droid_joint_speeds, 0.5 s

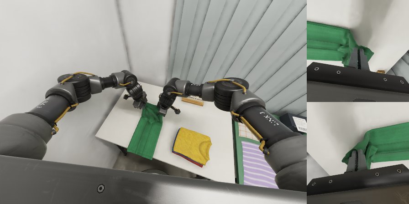R joints 71 2 -105 69 -58 -19 77, 550 -7 121, 18 10 -98, -96 22 -16, 4. L joints 67 18 -93 69 -60 -15 32, 582 125 121, 12 -17 -98, 96 -22 16, 4. Torso joints 914. Base. Head 6 54. Camera 123 8 820, 59 6 -81, 10 -99 0

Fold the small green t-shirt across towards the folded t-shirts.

[0.01, -0.08, -0.01, -0.32, 0.04, 0.16, -0.19, 0.95, 0.04, -0.13, -0.02, -0.36, 0.03, 0.16, -0.18, 0.95, 0.000, -0.066, 0.000, 0.003, 0.00, 0.00]
